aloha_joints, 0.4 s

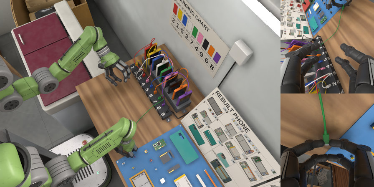R joints -4 -41 89 52 48 -141 111, 381 -207 21, -18 -13 -98, 58 -81 0, 7, tips 18 -12 130, 18 11 130, -18 6 130, -18 -6 130. L joints 9 -13 74 54 100 -131 17, 532 77 189, 15 -76 -64, -71 37 -61, 46, tips 18 37 147, 18 -25 147, -18 -27 147, -18 28 147. Torso joints 732. Base. Camera 366 -433 1172, 19 37 -91, 87 -49 -2
[0.166, -0.233, 1.295, 0.942, 1.750, -2.287, 0.290, 0.37, 0.018, 0.037, 0.147, 0.018, -0.025, 0.147, -0.018, -0.027, 0.147, -0.018, 0.028, 0.147, -0.066, -0.721, 1.550, 0.900, 0.836, -2.466, 1.945, 0.06, 0.018, -0.012, 0.130, 0.018, 0.011, 0.130, -0.018, 0.006, 0.130, -0.018, -0.006, 0.130, 0.732, 0.000, 0.000, 0.000]

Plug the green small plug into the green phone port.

[0.075, -0.282, 1.250, 1.195, 1.487, -2.145, 0.061, 0.21, 0.018, 0.026, 0.146, 0.018, -0.017, 0.146, -0.018, -0.017, 0.146, -0.018, 0.017, 0.146, -0.072, -0.540, 1.569, 0.799, 0.977, -2.460, 1.803, 0.00, 0.019, -0.009, 0.129, 0.018, 0.006, 0.128, -0.018, 0.003, 0.128, -0.018, -0.002, 0.129, 0.732, 0.000, 0.000, 0.000]
